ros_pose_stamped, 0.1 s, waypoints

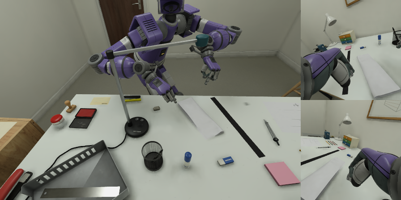R 444 -303 129, 33 31 -89, 94 -20 28, 0, tips 20 41 100, 16 65 128, 6 45 90, -10 38 75. L 479 -76 140, 10 -32 -94, -96 20 -17, 0, tips 21 -44 80, 18 -48 125, 6 -44 74, -10 -40 66. Camera 817 -687 602, -62 42 -66, 61 78 -8
right_pose: {position: {x: 0.4437, y: -0.3025, z: 0.1289}, orientation: {x: -0.738, y: -0.633, z: -0.234, w: 0.012}}
right_gripper: {position: 0.0000}
right_thumb: {thumb_x: 0.0200, thumb_y: 0.0412, thumb_z: 0.1002}
right_index: {index_x: 0.0160, index_y: 0.0649, index_z: 0.1283}
right_middle: {middle_x: 0.0061, middle_y: 0.0449, middle_z: 0.0897}
right_ring: {ring_x: -0.0100, ring_y: 0.0381, ring_z: 0.0749}
left_pose: {position: {x: 0.4793, y: -0.0764, z: 0.1399}, orientation: {x: 0.611, y: -0.773, z: 0.160, w: 0.062}}
left_gripper: {position: 0.0000}
left_thumb: {thumb_x: 0.0212, thumb_y: -0.0442, thumb_z: 0.0803}
left_index: {index_x: 0.0176, index_y: -0.0478, index_z: 0.1246}
left_middle: {middle_x: 0.0062, middle_y: -0.0440, middle_z: 0.0742}
left_ring: {ring_x: -0.0101, ring_y: -0.0404, ring_z: 0.0661}

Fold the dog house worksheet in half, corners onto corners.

right_pose: {position: {x: 0.4438, y: -0.3024, z: 0.1283}, orientation: {x: -0.737, y: -0.633, z: -0.234, w: 0.011}}
right_gripper: {position: 0.0880}
right_thumb: {thumb_x: 0.0153, thumb_y: -0.0084, thumb_z: 0.1241}
right_index: {index_x: 0.0202, index_y: 0.1029, index_z: 0.1250}
right_middle: {middle_x: 0.0042, middle_y: 0.0978, middle_z: 0.1254}
right_ring: {ring_x: -0.0125, ring_y: 0.0927, ring_z: 0.1226}
left_pose: {position: {x: 0.4790, y: -0.0769, z: 0.1395}, orientation: {x: 0.611, y: -0.772, z: 0.162, w: 0.056}}
left_thumb: {thumb_x: 0.0214, thumb_y: -0.0439, thumb_z: 0.0803}
left_index: {index_x: 0.0169, index_y: -0.0483, index_z: 0.1250}
left_middle: {middle_x: 0.0065, middle_y: -0.0436, middle_z: 0.0747}
left_ring: {ring_x: -0.0101, ring_y: -0.0404, ring_z: 0.0660}
